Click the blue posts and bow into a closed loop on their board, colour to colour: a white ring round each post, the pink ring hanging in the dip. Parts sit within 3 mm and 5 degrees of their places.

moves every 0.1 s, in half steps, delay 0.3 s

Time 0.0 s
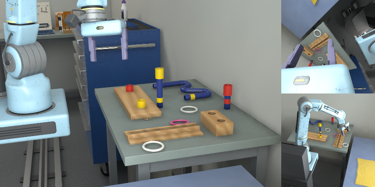C518 R473549476504597478402508519072e416461533

hold
B500503500
B500509500
B500519500
B500529500
B500538500
B501546501
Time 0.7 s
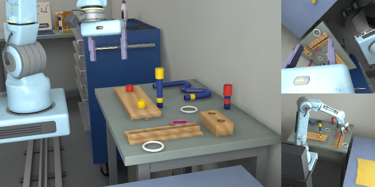C518 R472550478504597478402508519072e416461534

B501552501
B500557500
B500562500
B501565500
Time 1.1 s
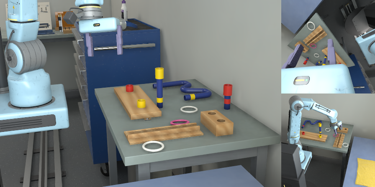C518 R468550498504597478402508519072e411461555

B501567501
B500567501
B500566500
B501562500
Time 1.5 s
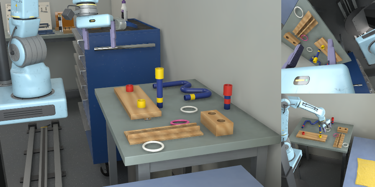C518 R461549525504597478402508519072e404461582

B501559500
B501554501
B500547501
B500540500
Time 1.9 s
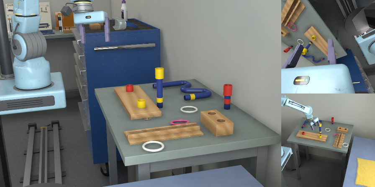C518 R455550549504597478402508519072e399461603

B501532500
B500523500
B500514500
hold
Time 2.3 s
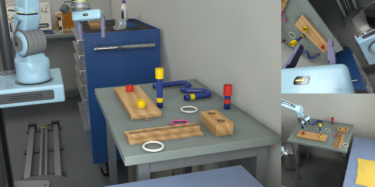C518 R450549570504597478402508519072e393461626

hold
hold
hold
hold
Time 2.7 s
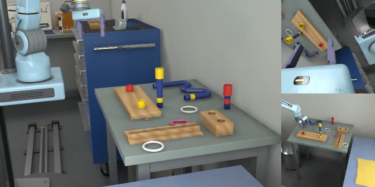C518 R449549573504597478402508519072e392461630

hold
R497500520496498500500
R494502544492496500500
R504508566490494502500
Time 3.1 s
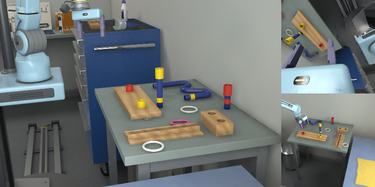C518 R449549573504597478402508519072e392461630

R519520573488494502500
R550536550484492501500
R575548519482492501500
R592554495484492503500
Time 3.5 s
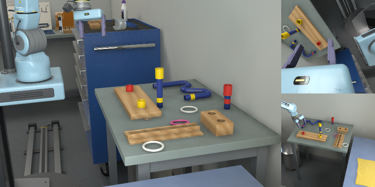C518 R450552585504596471401509515072e388460635

R593554485484492503500
R591554481484492501500
R591554479484492501500
R593552479482492501500
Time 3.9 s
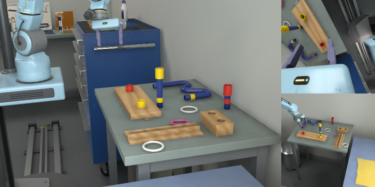C518 R468562586504591459401508508072e407464628

R593552479482492499500
R593552479482490499500
R591552477482490501500
R591552477482492501500
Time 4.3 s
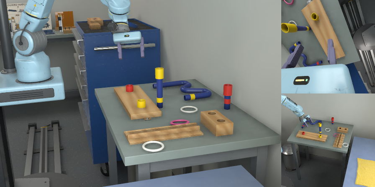C518 R488574582506586449400507501072e429474625

R591552477482492501500
R593550479482492501500e578576501
R591550477484492501500
R589552471484492501500
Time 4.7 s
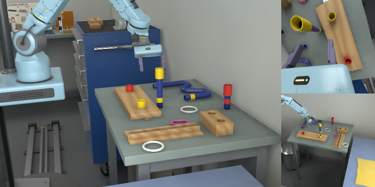C518 R505584578508580440400506495072e444484625

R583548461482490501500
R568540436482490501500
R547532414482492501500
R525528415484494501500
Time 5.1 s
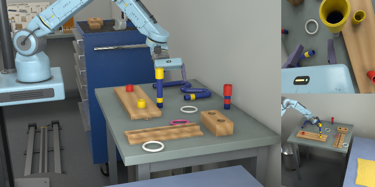C518 R525595573511572432401504488072e460502625

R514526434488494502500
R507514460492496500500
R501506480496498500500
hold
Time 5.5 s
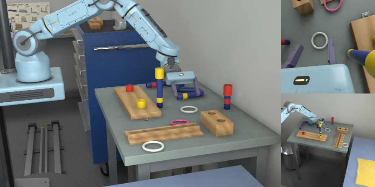C518 R534604556514563424402500482072e470520620

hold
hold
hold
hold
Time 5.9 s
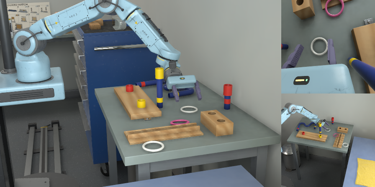C518 R534604554514562423402500481072e470521619

R502518498
R506536498500500498500
R504542498
R502532500
R502520502
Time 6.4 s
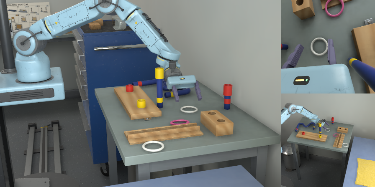C518 R535607553515562423402500482072e471524619

R506510502500500500486
R504502500
R504502500
R502500500
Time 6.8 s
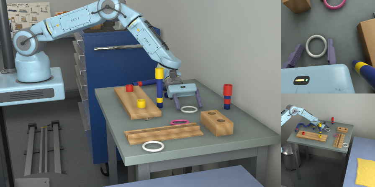C518 R535613554515562423402501482072e473528619

hold
R500500500500500500495
hold
R500496500
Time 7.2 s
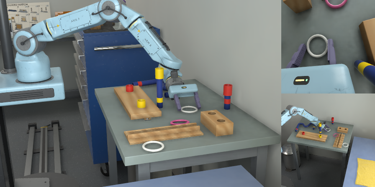C518 R536613554515562423402501482062e473529619

R500478500
R500458500
R500436500500498500500
R500422500500496500500
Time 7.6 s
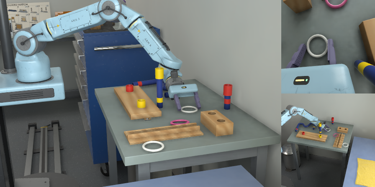C518 R536612554515562423402501482062e472527619

R500406500500494500500
R498398500500494500500e462432493
R488396500500494500500
R474400497500494500500
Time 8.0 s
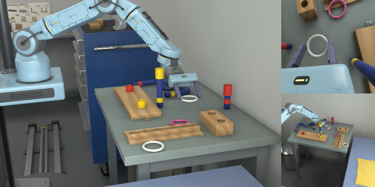C518 R536598554517562423402501479062e468516620

R446418496500494500500
R422440495500494502500
R404466495500494502500
R398488496500494500500
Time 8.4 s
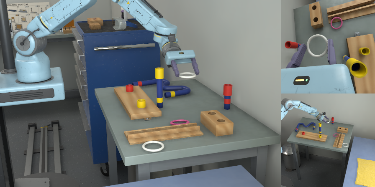C518 R533578554520561424403501475062e460504619

R394502496500494500500
R398512496502494500500e454458502
R414540495502494500500e476480489
R434566496500494500500e503506478
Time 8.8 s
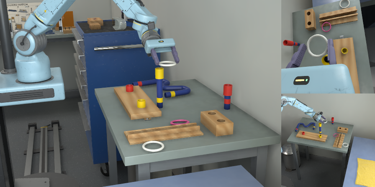C518 R511570553525561425405500469062e444485624

R464590499500494502500e527530467
R486600500500494500500
R500594500500494500500
R502578502
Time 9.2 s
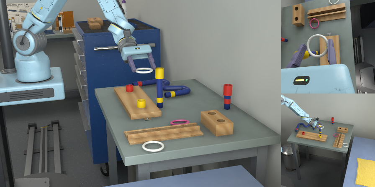C518 R494580552528561426406500465062e443485619

R500548502
R500520500500498500500
R500504500
hold
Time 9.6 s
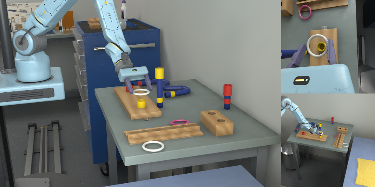C518 R494597552530561427408500462062e450494613

hold
R500500500
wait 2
R500522500500500498500
R498542500
R498542498
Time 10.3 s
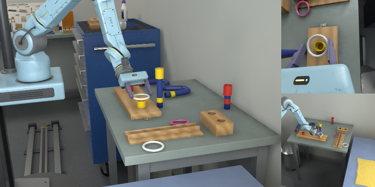C518 R494600552531561427408500461062e451495612

R500528500
R500516502
hold
hold
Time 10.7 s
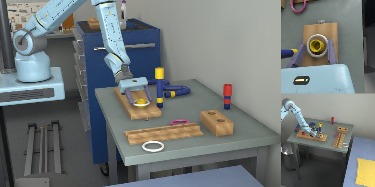C518 R493606552531561427408501461062e454500609

hold
R500500500500500500510
hold
hold
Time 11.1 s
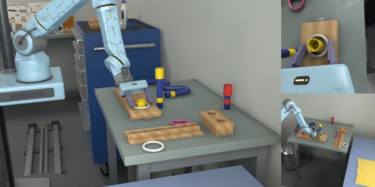C518 R493608552531561427408501461062e455502609

hold
R498500498
R496500498
R494500498
hold
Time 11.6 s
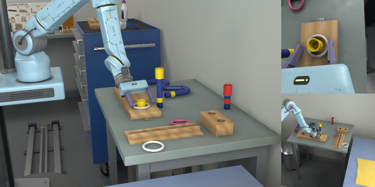C518 R493608552531561427408501461072e455502609

hold
hold
R500478496
R500456488
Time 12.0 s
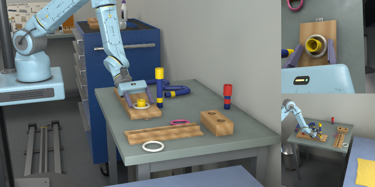C518 R493608552531561427408501461072e455501608

R503446468498504502500
R506450442496510506500
R509462416498512508500
R510476398500514510500
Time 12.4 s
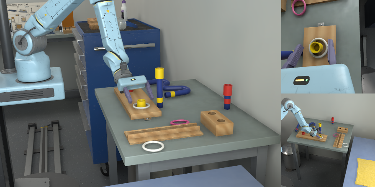C518 R493601548530561427407500462072e452497610

R510490390502512510500
R514498392502510506500e515544459
R512500390504508504500e504544440
R512502392506504502500
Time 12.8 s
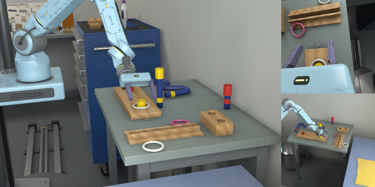C518 R494595531520562424405494470072e453498609

R514502394504502498500
R514504392504500496500
R516512392504496494500
R514522394504492492500
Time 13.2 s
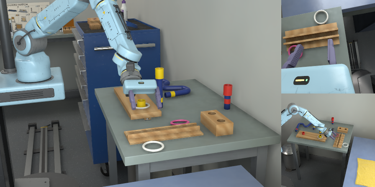C518 R498595505515565425403493475072e453510592

R511536414504492492500
R508546438504492494500
R507534468502494496500
R502516486
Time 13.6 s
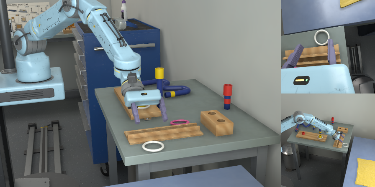C518 R501598485520566428404497471072e446520576

hold
R500502500
hold
hold
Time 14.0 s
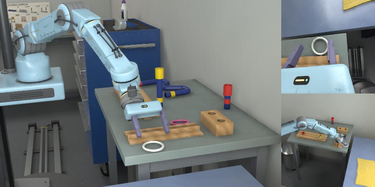C518 R502604478524567429405500468072e443530567

R500520502502498500500
R500538502
R500544500
R502534502
R502520502
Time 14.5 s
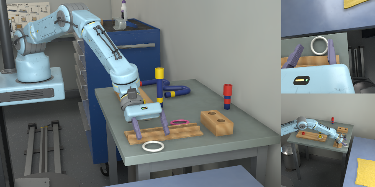C518 R501607479524567430405500468072e443531567

R504510502500500500486
R504502500
R504502500
hold
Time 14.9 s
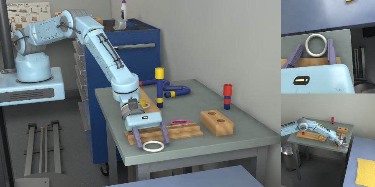C518 R502613479524567430405500468071e445536567

hold
hold
hold
hold
R500480500
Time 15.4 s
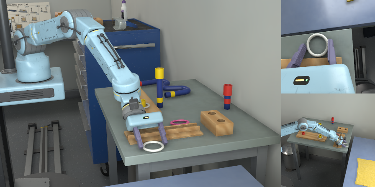C518 R503613479524567430405501468061e445536567

R500456500
R500432500498492500500
R502422504496482500500
R499422528498476500500
R494434558502472502500
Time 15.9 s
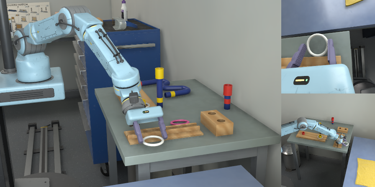C518 R503605479526567430406500466061e442530567

R491460588508470506500
R488488606512468508500
R488504612512470506500
R488506616512470506500
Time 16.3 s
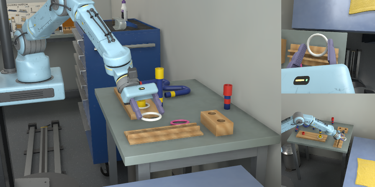C518 R502591490538568437415499447061e436512572

R486504616510470504500
R482502611508472500500
R486502614506472498500
R486502614506472498500
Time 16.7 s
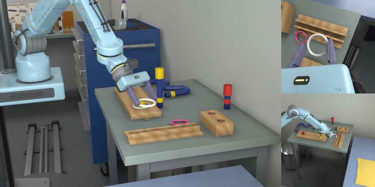C518 R500591512547573451428500431061e437501582

R486500612506472496500
R488500612504474496500
R486502612502474494500
R486502614502472494500
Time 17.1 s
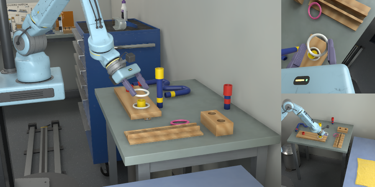C518 R496591539558574467446505416061e440490600

R486500612500472494500
R488498612500474492500
R488500614498474492500
R486500612496472492500
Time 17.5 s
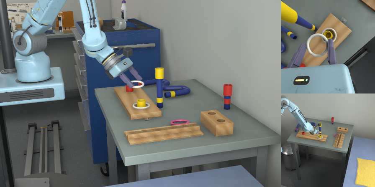C518 R493590563567571480464507407061e439485610

R486502612496472492500e497488532
R486508604494472492500e503494526
R490532570492478498500
R497554530492484504500
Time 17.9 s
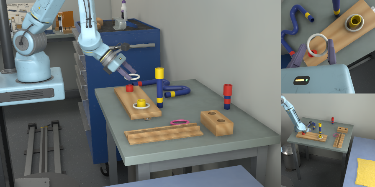C518 R490590584573567491481507402061e438482617

R500544508494492504500
R500518502498496502500
hold
R500502498500500500500
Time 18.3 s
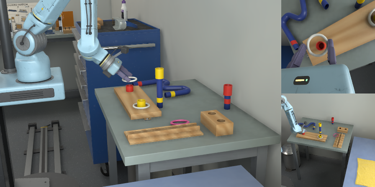C518 R489598597575567498496501400061e443485620

hold
hold
hold
R500514502
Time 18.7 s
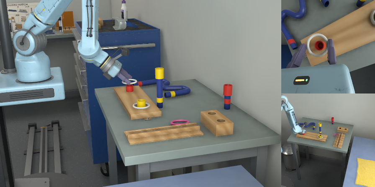C518 R489599597574567498497501400061e446487620

R500530502498500500500
R500536500
R498532500
R498524500
R500518500
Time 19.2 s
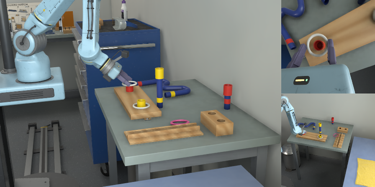C518 R489603597574567498497500400061e450492619

R500510500
R500504500
hold
hold
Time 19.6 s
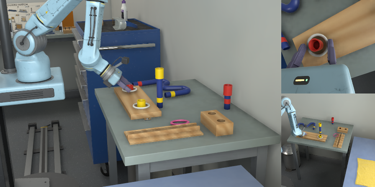C518 R489608597574567497497500400061e453496618

R500500500500500500511
hold
hold
hold
R500500498
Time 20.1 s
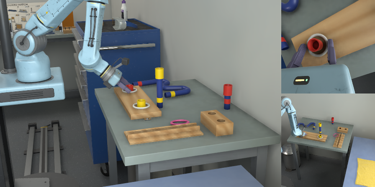C518 R489608597574567498497500400064e453496618

R500500494
R500500494
R500500496
hold
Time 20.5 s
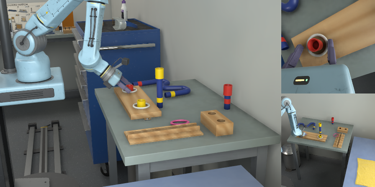C518 R489608597574567498497500400072e453496618

hold
hold
R500478500
R502456496
R502438490500504500500
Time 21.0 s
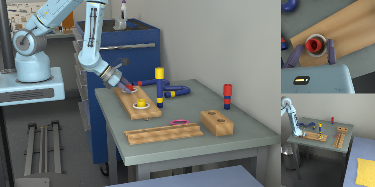C518 R489608596574567498497500400072e453496617

R509430484498508498500
R513414478498510498500
R515404469498512498500
R519400461496514498500
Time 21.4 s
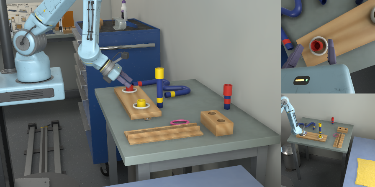C518 R489598594575566496495500400072e444485621

R524406455496514500500
R530418443496514498500e444470496
R535432427496514498500e469486483
R543452415496514498500
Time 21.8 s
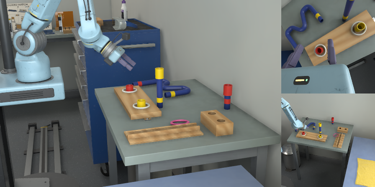C518 R493578587575565488486498401072e428473626

R549470410496514498500
R549488404498514498500
R549496404498514498500
R549500404496514498500
